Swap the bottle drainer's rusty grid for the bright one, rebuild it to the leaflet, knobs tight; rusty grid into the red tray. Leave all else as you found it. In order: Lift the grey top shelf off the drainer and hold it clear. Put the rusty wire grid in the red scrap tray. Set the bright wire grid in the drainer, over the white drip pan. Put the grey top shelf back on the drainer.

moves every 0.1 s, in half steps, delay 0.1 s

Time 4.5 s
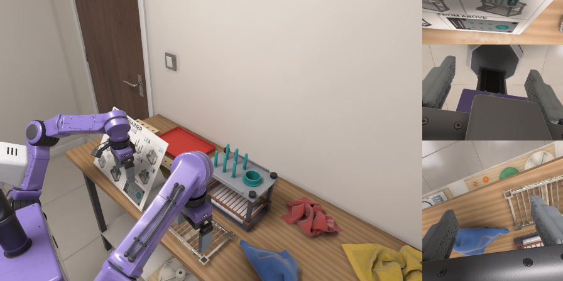C533 R496650361500600500439500579094e450639307 L429670442500600500561500421094e352640462

hold
E510500
E535500
E569500
E602500
E623501
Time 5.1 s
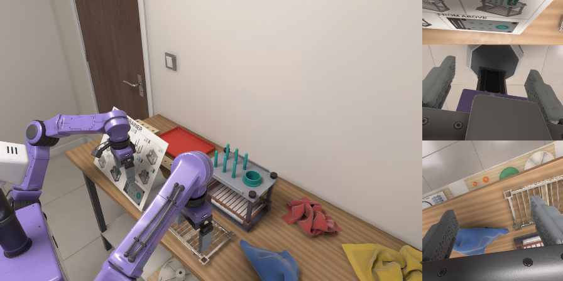C533 R496650361500600500439500579094e450639307 L429670442500600500561500421094e352640462

E627501
E611501
E579500
hold
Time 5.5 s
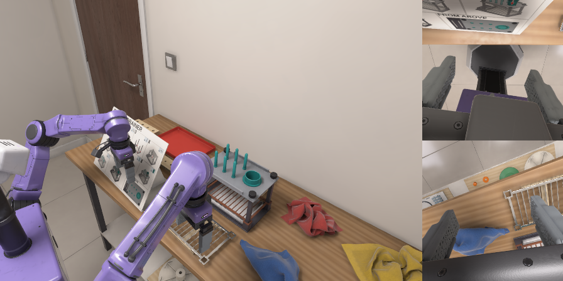C533 R496650361500600500439500579094e450639307 L429670442500600500561500421094e352640462

hold
hold
hold
hold
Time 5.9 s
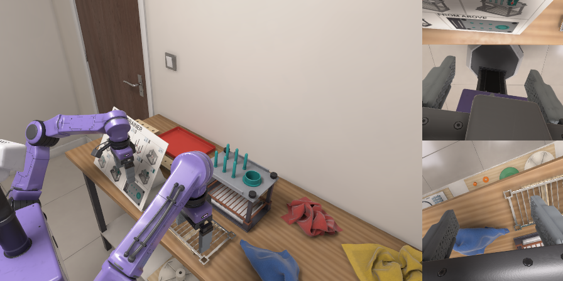C533 R496650361500600500439500579094e450639307 L429670442500600500561500421094e352640462

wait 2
R500498500 L500498500
R500492500e500492500 L500492500e500492500
R500482500e500482500 L500482500e500482500
R500472500e501472498 L500472500e500472500
R500464500e501464498 L500464500e500464500
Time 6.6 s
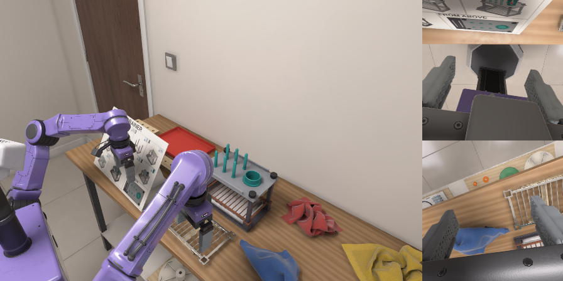C533 R496648361500600500439500579094e449638307 L429669442500600500561500421094e352639462

R500456500e500456500 L500456500e500456500
R500446500e497448503 L500446500e499450498
R498438501e492440509 L498438501e501446496
R498438499e492442509 L498438501e501446496
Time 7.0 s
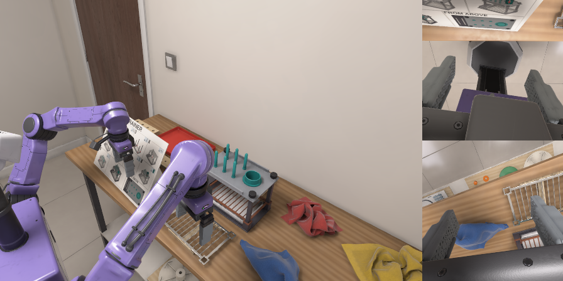C533 R496641361500600500439500579094e449630307 L429661442500600500561500421094e352632462

R498444501e495446504 L498444501e499448498
R500446500e499448502 L500448500e499448498
R502448499e501448502 L502448499e500448500
R502448499e501448502 L500448500e500448500
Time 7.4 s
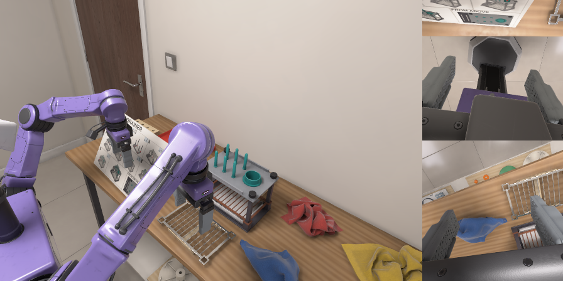C533 R496631361500600500439500579094e448620309 L429651442500600500561500421094e352622461

R500450500e501450498 L500450500e500450500
R498448501e500450500 L498450501e500448500
R498450501e501450498 L500450500e500450500
R500448500e498448501 L500448500e500448500
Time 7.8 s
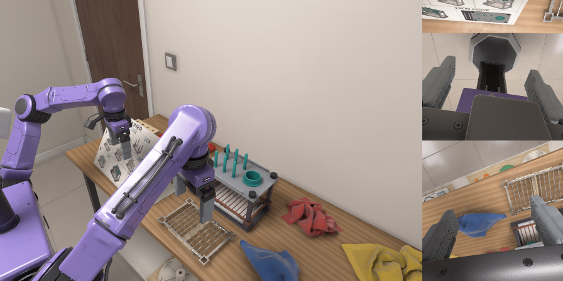C533 R496621361500600500439500579094e448611309 L429642442500600500561500421094e352613461

R500450500e502450499 L500450500e500450500
R500450500e502450499 L500450500e500450500
R500452500e503452497 L500452500e501450502
R500448500e500448500 L500448500e500450500
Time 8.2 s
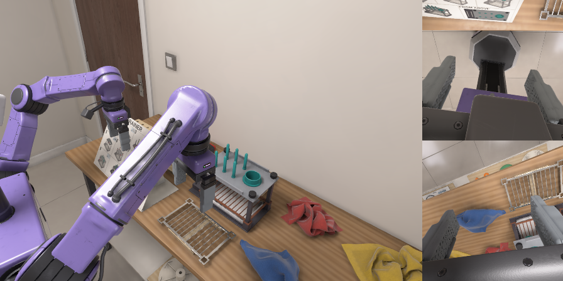C533 R496612361500600500439500579094e448602309 L429633442500600500561500421094e352604461

R500448500e502450499 L500450500e500448500
R500446500e498448501 L500446500e500448500
R500446500e498448501 L498446501e500448500
R500448500e500448500 L500448500e500448500
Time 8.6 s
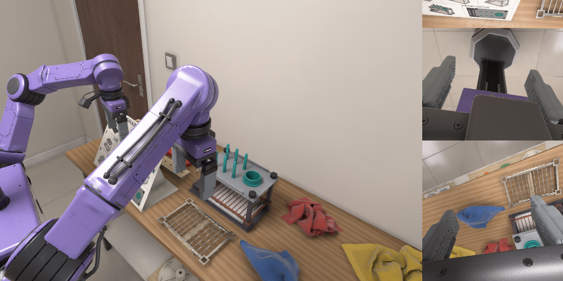C533 R496603361500600500439500579094e448593309 L429624442500600500561500421094e352595461

R500448500e501448498 L500450500e500448500
R498450501e503450497 L500450500e500448500
R500450500e501450498 L500448500e500448500
R500448500e498448501 L500446500e500448500
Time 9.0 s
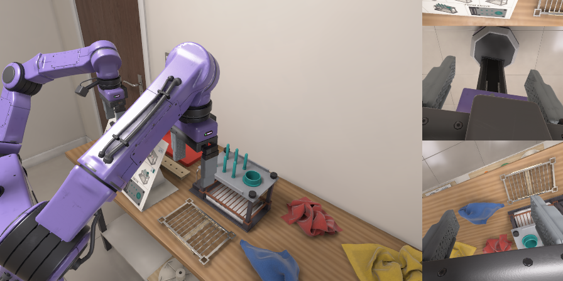C533 R496594361500600500439500579094e448584309 L429615442500600500561500421094e352586461

R500446500e499446502 L500446500e500448500
R500446500e498446501 L500448500e500448500
R500446500e500448500 L498448501e500448500
R500450500e501450498 L498450501e498448501
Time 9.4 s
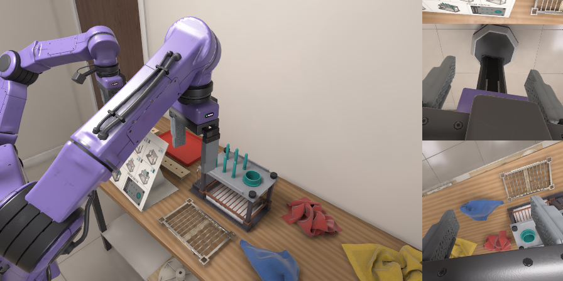C533 R496585361500600500439500579094e448575309 L429605442500600500561500421094e352577461

R500448500e501450498 L499448498e500448500
R500452500e505452494 L499452498e501450502
R500456500e508454491 L500456500e500452506
R499466498e509464489 L500466500e498460507
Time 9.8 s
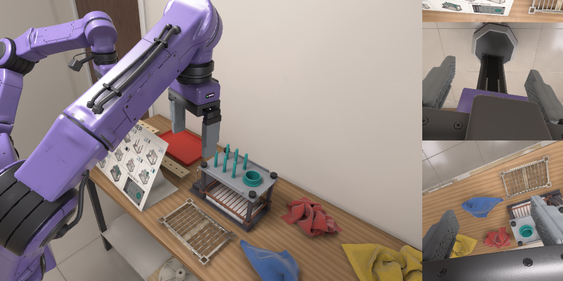C533 R496576361500600500439500579094e448566308 L429596442500600500561500421094e352568461

R500476500e506474492 L500476500e499470504
R500488500 L500486500
L500494500
hold
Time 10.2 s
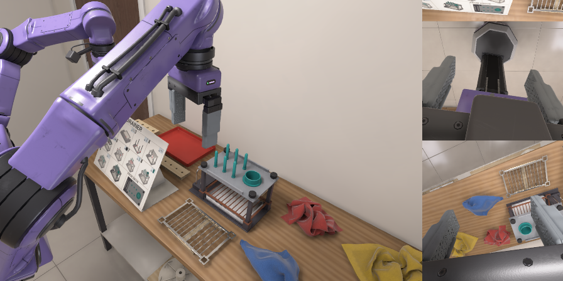C533 R496571361500600500439500579094e450560307 L429592442500600500561500421094e352562462

hold
hold
E496510
E488532
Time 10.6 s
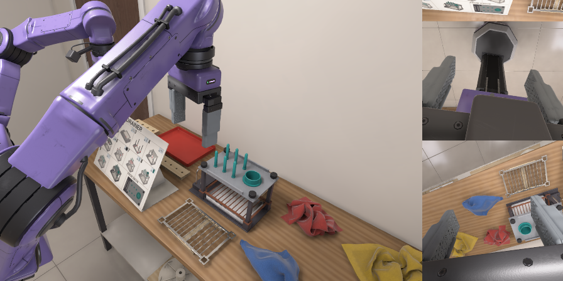C533 R496571361500600500439500579094e450560307 L429591442500600500561500421094e352562462

E478558
E472571
E476562
hold
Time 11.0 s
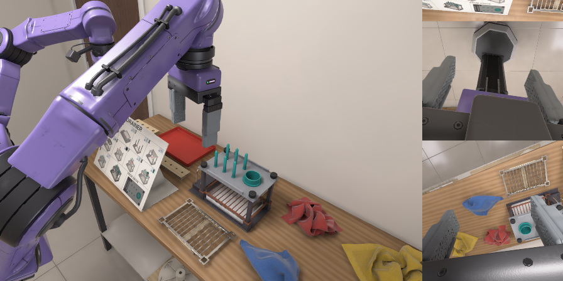C533 R496571361500600500439500579094e450560307 L429591442500600500561500421094e352562462

hold
hold
hold
hold
hold
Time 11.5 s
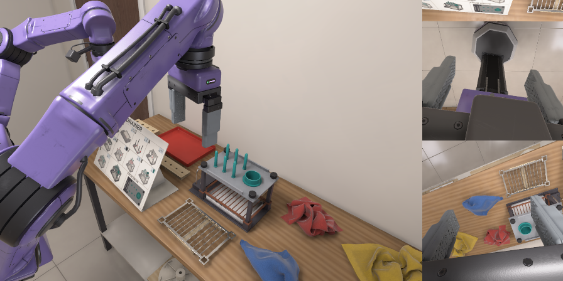C533 R496571361500600500439500579094e450560307 L429591442500600500561500421094e352562462

hold
B504500500
B517500500
B533500500
B546500500
B549500500
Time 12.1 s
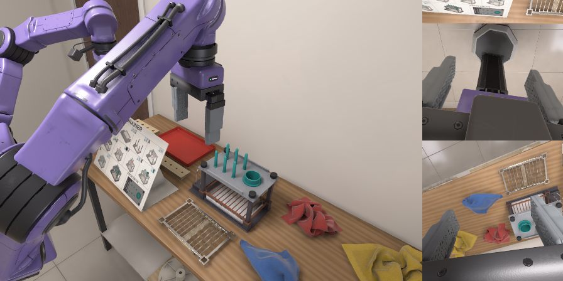C533 R499570363501600501439500579094e454560311 L432590444501600501561500421094e356562466

B543500500
B529500500
R484492488 B512500498
B502500489
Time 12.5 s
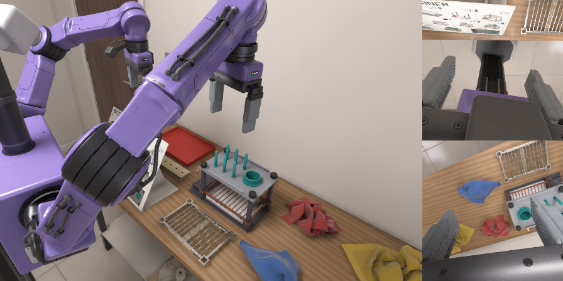C533 R517572377499600499439500579094e468560321 L450593458499600499561500421094e370562476

B498500475
R491494489 L491494491 B499500458
B500500445
L518506504 B501500434
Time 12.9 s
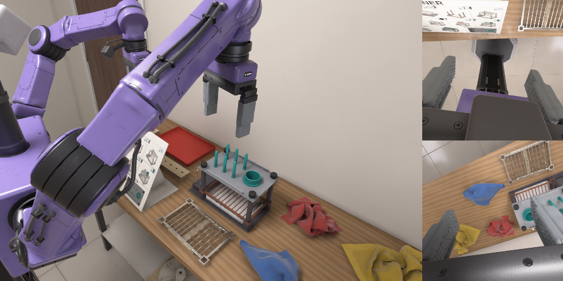C533 R512570366501600500444500583094e464560316 L450591451501600500556500417094e376562477

R510504501 B501500426
B500500421
B499500420
R491496495 B499500423
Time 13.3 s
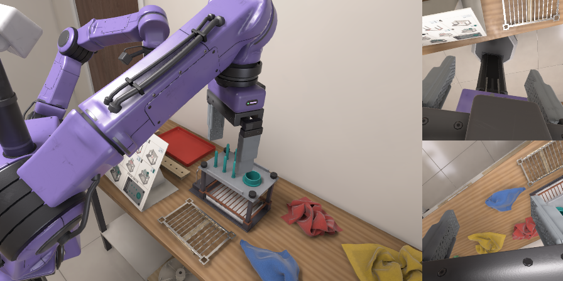C533 R511571341500600500461500592094e451560300 L467592436500600500539500408094e396562475

B500500428
B500500437
B500500449
B500500463
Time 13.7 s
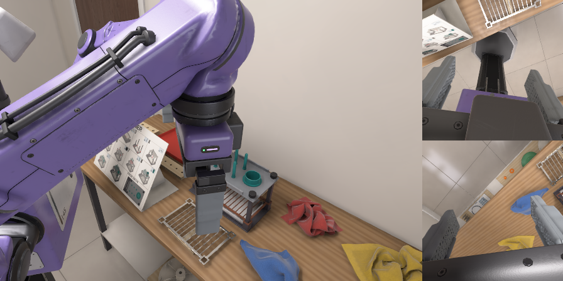C533 R500571314500600500480500598094e434560287 L476591417500600500520500402094e416562469

R496498502 L496498502 B500500478
R496498505
L498500506
R503500507
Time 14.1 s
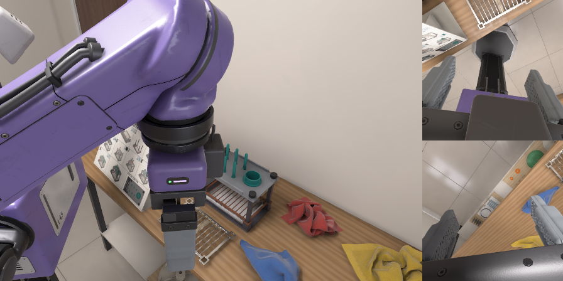C533 R494571305500600500488500599094e427560283 L479591409500600500512500401094e422562466

hold
hold
R500500497
hold
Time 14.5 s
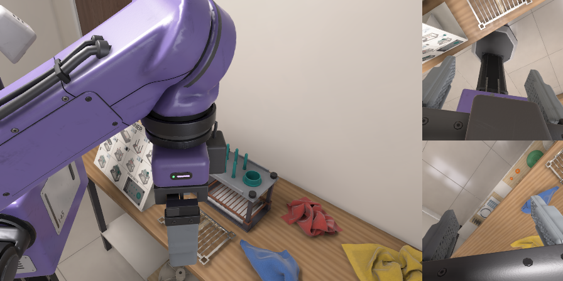C533 R495571307500600500488500599094e427560283 L479591410500600500512500401094e422562467

hold
hold
hold
L503504500501498498500
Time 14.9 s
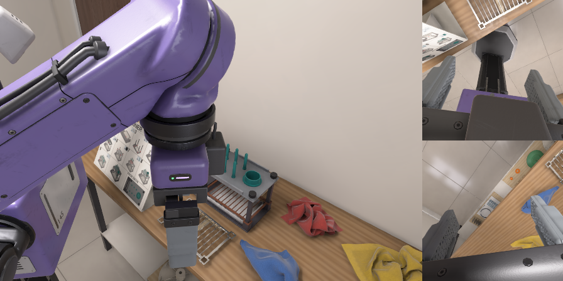C533 R495571306500600500488500599094e428560283 L479591410500600500513500401094e422562467

L506514499506494495500
L516530499515490489500
L524550500524484483500e500492480
L534566500530480475500e500488473
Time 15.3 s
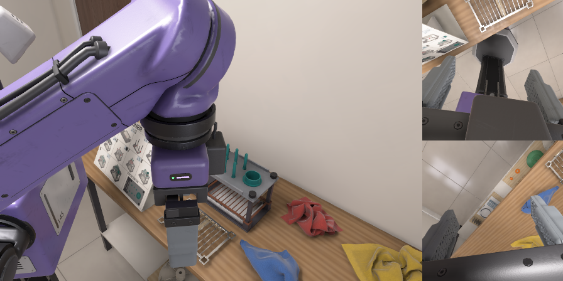C533 R495571306500600500488500599094e428560283 L480594410503600503516503401094e422562466

L540580502533476467500e499486467
L545592503536474460500e500486463
L545600503535476451500e499484457
L544606504530480448500e497484453
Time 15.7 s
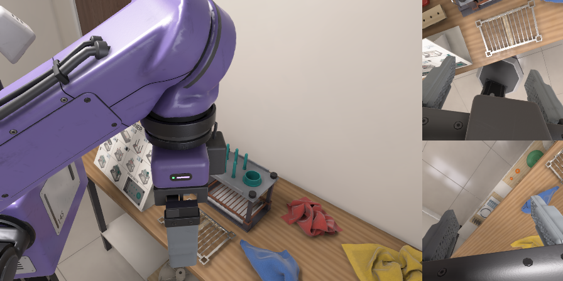C533 R495571306500600500488500599094e428560283 L486607410518595524531518407094e422560461

L536610504524488446500e495486452
L526616504516494447500e496486450
L514620505507500453500e495488449
L498622506498504462500e495488449
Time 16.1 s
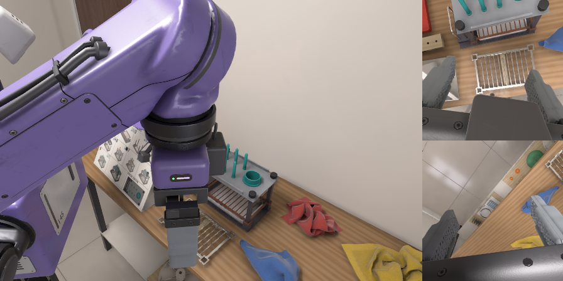C533 R495571306500600500488500599094e428560284 L493626411543580542546521414094e422557452

L483620510491506471500e492492453
L468618514487506481500e493494455
L456610520485504489500e493496458
L449598523485502497500e493496463
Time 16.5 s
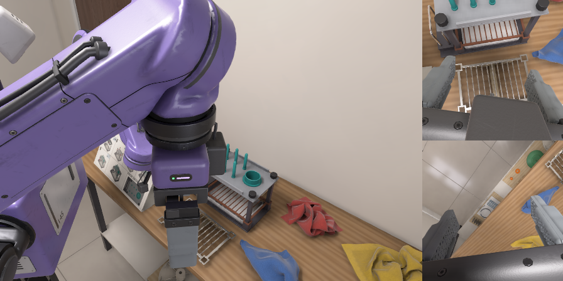C533 R495571306500600500488500599094e428560283 L492648413559571540547510413094e421555443

L448582524486502502500e494496471
L453566520486500505500e495498476
L463548517489500505500e496498485
L476528512e497500490
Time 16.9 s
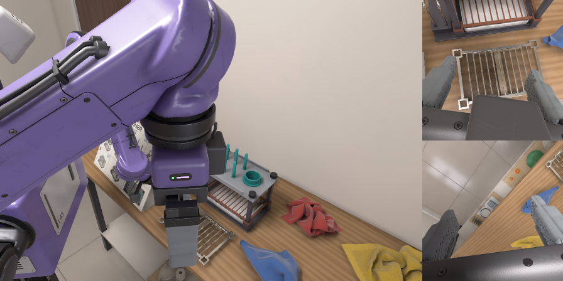C533 R495571306500600500488500599094e428560283 L483663417560573533546502411094e420555437

L488512506e500500497
L496504502499498502500
hold
L500500500
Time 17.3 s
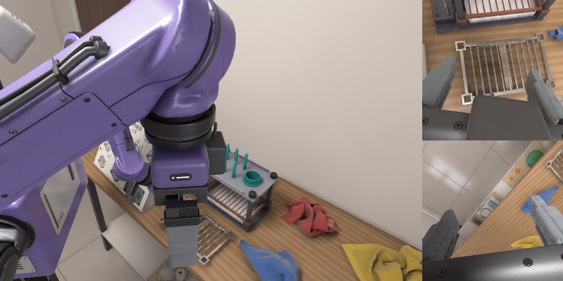C533 R495571306500600500488500599094e428560283 L480667418559575531547500412094e420555436

hold
hold
R502502501498498499500
R506504502496490499500
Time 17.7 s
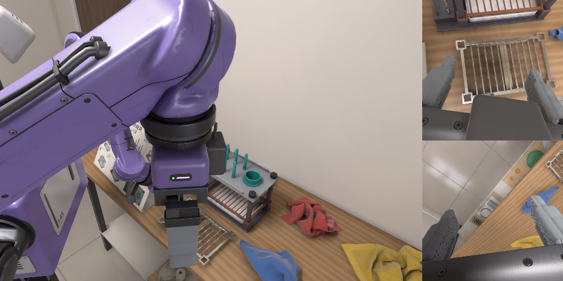C533 R495571306500600500488500599094e428560283 L480667418558575531547500412094e420555436

R512510504493482500500
R520516510488470499500
R529524514485458497500e515502511
R538530520482446497500e518502513
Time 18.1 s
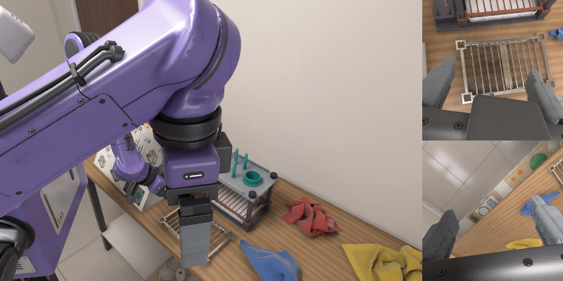C533 R497573307501600495475505597094e429560284 L480667418558575531547500412094e420555436

R547536524481436496500e521502515
R554542534476426495500e527504517 L500500500
R564548544475416494500e530506519
R571554559475406494500e535510520
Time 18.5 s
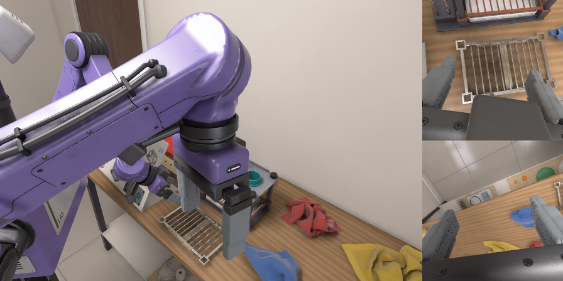C533 R506580312507598484440517578094e433561287 L480667418558575531547500412094e420555436

R578560576476396492500e538512523
R581568596476388492500e541514525
R581576617479380492500e543516526
R574584640481374489500e545518527
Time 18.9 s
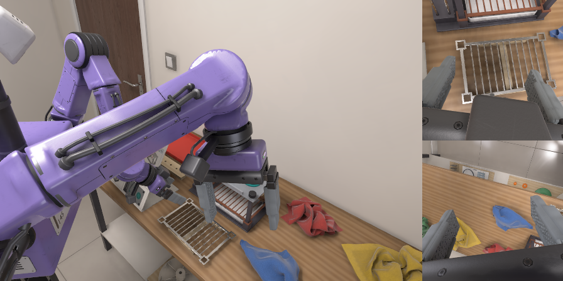C533 R520590325523595479407528524094e439562291 L480667418558575531547500412094e420555436

R564590664487370488500e545522527
R551596682492370484500e547528527
R540604687500376483500e552534523
R530614680510390480500e553544516
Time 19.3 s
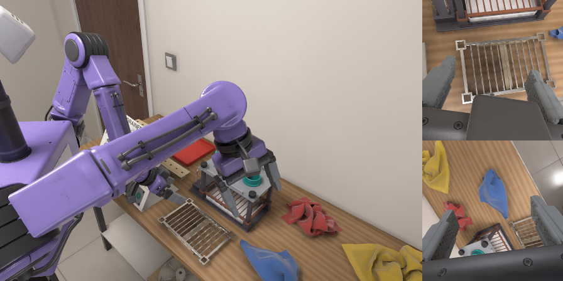C533 R531606354540591496420533450094e448566297 L480667418558575531547500412094e420555436

R520620670521404481500e555552510
R507620661531416481500e554560504
R496616650540428482500e554566500
R488614632546444484500e551572495
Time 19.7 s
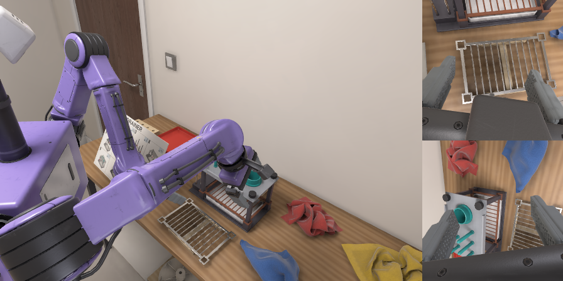C533 R534627384543585531464547420094e457574301 L480667418558575531547500412094e420555436

R485608613553458489500e549580491
R481600598556468491500e545586488
R478588582557476492500e539586486
R473576572556484491500e533582489
